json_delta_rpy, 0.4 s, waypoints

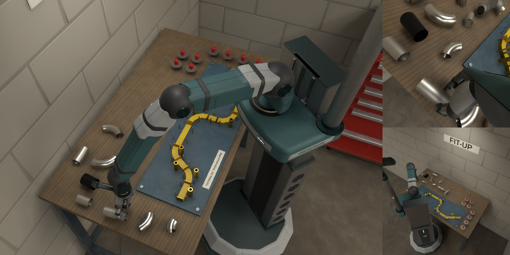R 654 -11 895, 43 42 -80, -57 -56 -60, 18, tips 15 23 124, 16 68 125, 6 44 66. Base. Camera 652 596 2162, -26 -54 -80, -90 44 0

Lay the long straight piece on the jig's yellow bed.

{"arm": {"position": {"x": -22.2, "y": 0.8, "z": 52.7}, "rotation": {"roll": 0.0, "pitch": 0.1, "yaw": 0.0}, "grip": 0.03, "thumb": {"thumb_x": 2.1, "thumb_y": 25.0, "thumb_z": -8.0}, "index": {"index_x": 2.8, "index_y": -23.7, "index_z": -8.2}, "middle": {"middle_x": 0.0, "middle_y": 1.0, "middle_z": -2.0}}}
